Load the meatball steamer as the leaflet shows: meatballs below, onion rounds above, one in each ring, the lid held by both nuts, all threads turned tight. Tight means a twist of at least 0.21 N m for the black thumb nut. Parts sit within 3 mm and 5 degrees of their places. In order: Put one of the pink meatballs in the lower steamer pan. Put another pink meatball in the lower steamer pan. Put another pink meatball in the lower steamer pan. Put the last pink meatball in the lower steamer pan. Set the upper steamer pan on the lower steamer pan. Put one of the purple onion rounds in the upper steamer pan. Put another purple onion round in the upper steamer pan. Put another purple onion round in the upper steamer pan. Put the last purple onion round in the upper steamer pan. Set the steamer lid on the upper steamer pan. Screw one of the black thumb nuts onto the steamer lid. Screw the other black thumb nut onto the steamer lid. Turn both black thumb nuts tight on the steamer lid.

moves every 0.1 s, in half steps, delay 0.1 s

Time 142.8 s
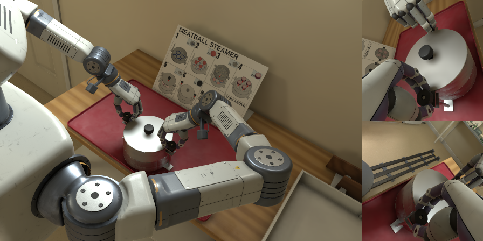C545 R516703423501600500404501529021t514528624i524564625m506565625r490542556l478541551e559630345 L476703453499600500404499528022t515473624i523436625m506437625r490457556l478458551e381618468

R499498502502556501500e513476462 L501500498498558499500t501482495m500505498
R499498502502556501500 L501500498498558499500
R499498502500556500500e505456482 L502500496498558499500
R500500500500556500500 L502500496500556500500
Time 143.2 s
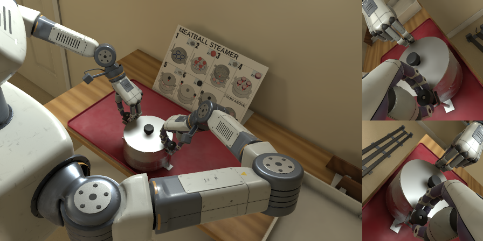C545 R516703423500600500423500564021t514528624i524564625m506565625r489543556l478542551e561624339 L476703453500600500422500563022t515473624i523436625m506437625r490457556l478458551e383628469

R499500502500554500500e496436498 L502500496500556500500
R500500500500554500500 L502500496500556500500
R500500500500550500500e488440514 L502500496500554500500e544514498
R498500499500546500500e496478503 L502500496499550502500
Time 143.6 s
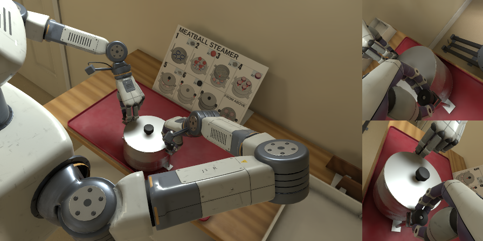C545 R516703423500600499452500588021t514528624i524564625m506565625r489543556l478542551e559612340 L476703453501600500451500587022t515473625i523436625m506437625r490457556l478458551e390632469

R498500499500544500500e506522488 L502500496499548502500
R499500502501546498500e514550478 L500500496499546502500t499482494i499506498
R499500502501548498500e513568475 L500500496500546500500
R499500502501562498500 L500500496500562500500
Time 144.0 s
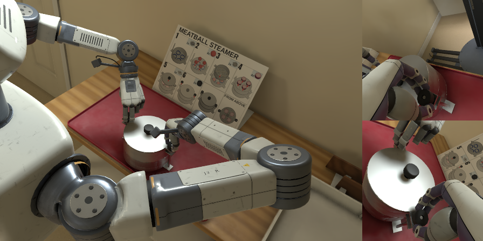C545 R516703423499600500482500598021t512528624i524564625m506565625r489543556l478542551e561620336 L476703453501600500481500598022t516473624i523436625m506437624r490457556l478458551e398632468

R501500503499580497500t505518495 L500500496499582502500e575504485
R501500503501596498500 L500500496501598503500t498483495m501504498
R501500503501608498500 L500500496502608501500e592494475
R501500503501616498500 L500500496502616501500
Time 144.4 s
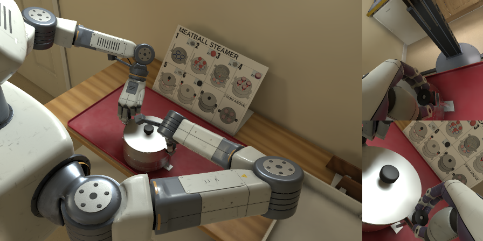C545 R516703423499600500552501585021t513528624i524564625m506566625r489543556l478542551e560630342 L476703453501600500552500585022t516473624i523436625m507436624r490457556l478458551e413633464

R500500504499620497500e458538600 L500500496501620503500e575484473
R500498504499602497500 L499500497501602503500
R499498502499558497500t506518495 L499498497501560503500
R499498502499522497500
